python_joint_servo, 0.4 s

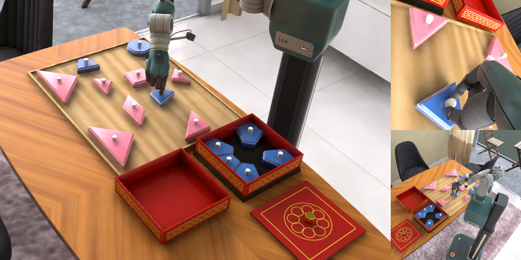R joints 76 106 -101 128 85 -32 -14, 348 -330 793, 0 0 -100, 85 53 0, 3, tips 15 34 124, 16 59 125, 7 45 63, -10 41 57, -22 41 51. Torso joints 592. Base. Camera 1622 486 1909, -68 -35 -65, -53 84 9
arm.servo_j([1.331, 1.843, -1.771, 2.232, 1.492, -0.558, -0.236])
arm.gripper.move(0.003)
arm.move_thumb(0.015, 0.034, 0.124)
arm.move_index(0.016, 0.059, 0.125)
arm.move_middle(0.007, 0.045, 0.063)
arm.move_ring(-0.010, 0.041, 0.057)
arm.move_little(-0.022, 0.041, 0.051)
torso.move(0.592)
base.move(0.000, 0.000, 0.000)

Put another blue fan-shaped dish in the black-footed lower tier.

arm.servo_j([1.412, 1.880, -1.651, 2.295, 1.599, -0.732, -0.252])
arm.gripper.move(0.000)
arm.move_thumb(0.016, 0.041, 0.122)
arm.move_index(0.017, 0.054, 0.123)
arm.move_middle(0.007, 0.045, 0.062)
arm.move_ring(-0.011, 0.042, 0.056)
arm.move_little(-0.021, 0.042, 0.051)
